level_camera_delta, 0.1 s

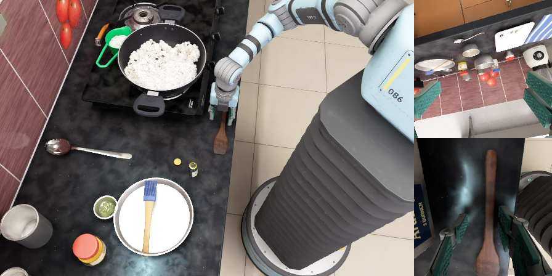R 90 981 623, 0 100 0, 99 0 -13, 48. L 228 776 -77, -86 50 12, -25 -21 -94, 120. Camera 999, 4 88 48, 100 -4 0

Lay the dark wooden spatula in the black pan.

R506500523500500500500 L500500500
